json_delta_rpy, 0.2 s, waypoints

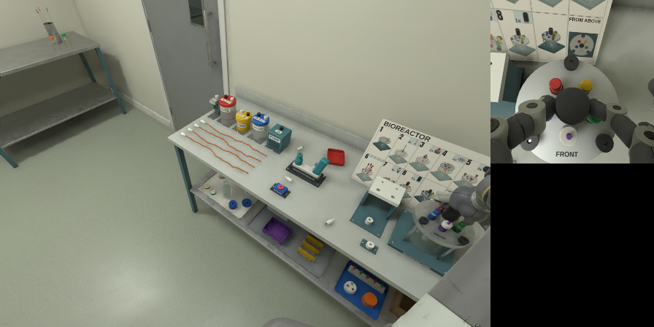R 623 -350 226, 49 -25 -83, -39 -92 4, 32, tips 0 -29 174, 30 95 176, 0 26 177, -30 94 176. Base. Camera 17 180 878, 67 20 -71, 28 -96 0

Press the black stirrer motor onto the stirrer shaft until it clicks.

{"arm": {"position": {"x": 0.0, "y": 0.0, "z": -0.2}, "rotation": {"roll": 0.3, "pitch": 0.5, "yaw": -0.1}, "grip": 0.11, "thumb": {"thumb_x": 0.0, "thumb_y": 29.2, "thumb_z": -11.2}, "index": {"index_x": 0.0, "index_y": -0.4, "index_z": 0.2}, "middle": {"middle_x": 0.0, "middle_y": -43.8, "middle_z": -22.1}, "ring": {"ring_x": 0.0, "ring_y": -0.1, "ring_z": -0.6}}}
